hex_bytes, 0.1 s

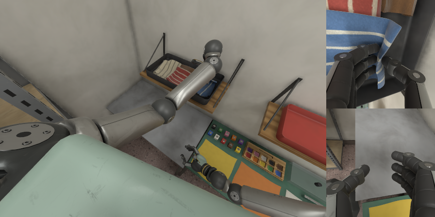R 143 772 206, -50 53 68, 67 -26 70, 39, tips 0 -29 145, 23 28 147, 0 28 147, -23 28 146. L 262 485 574, 21 93 31, 56 -37 74, 6, tips 0 11 143, 23 -11 146, 0 -13 147, -23 -11 146. Base. Head 23 54. Camera 913, 0 81 58, 100 0 0

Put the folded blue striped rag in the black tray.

800800800800800800AF78008008008008008008008008008008008008008217F8800800800C2880080E808800800800800800800800800800800800800800800
